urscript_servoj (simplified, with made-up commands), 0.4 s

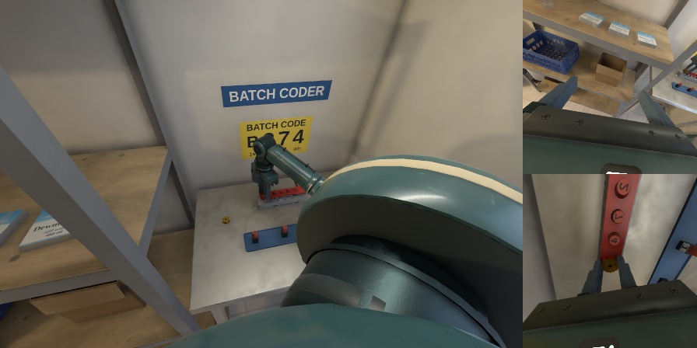R joints 17 44 -1 86 44 -104 102, 428 -472 73, 0 0 -100, -97 25 0, 27. L joints -25 35 75 141 -77 90 -17, 283 373 352, 76 -41 -49, -47 -88 2, 110. Torso joints 506. Base. Head -49 39. Camera 86 -65 596, 51 -59 -63, -75 -66 0
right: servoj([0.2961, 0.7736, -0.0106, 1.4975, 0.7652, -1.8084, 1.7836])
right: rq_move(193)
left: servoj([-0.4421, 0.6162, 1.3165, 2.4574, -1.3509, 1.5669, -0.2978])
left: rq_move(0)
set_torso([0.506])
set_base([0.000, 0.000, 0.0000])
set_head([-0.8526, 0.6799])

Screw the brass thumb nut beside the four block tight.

right: servoj([0.2955, 0.7626, 0.0026, 1.4978, 0.7515, -1.8161, 1.9194])
right: rq_move(210)
set_base([0.000, 0.000, -0.0001])
set_head([-0.8513, 0.6799])
